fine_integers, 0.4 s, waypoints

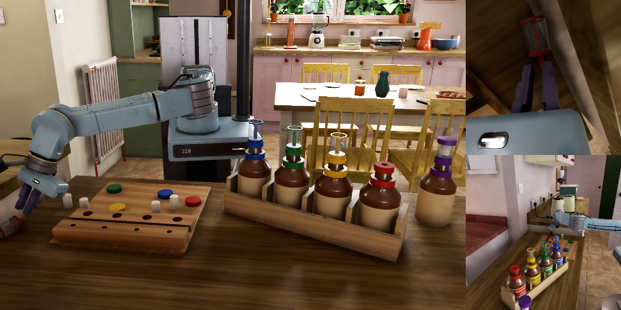R 612 -420 53, 22 -44 -87, -50 -82 29, 13. Base. Camera 1453 -63 464, -93 13 -35, 13 99 1
61228,-42039,5304,26307,-6472,4680,1303,0,0,0

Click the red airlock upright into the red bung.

60873,-42591,2813,26293,-6478,4781,1303,-12,1,-1
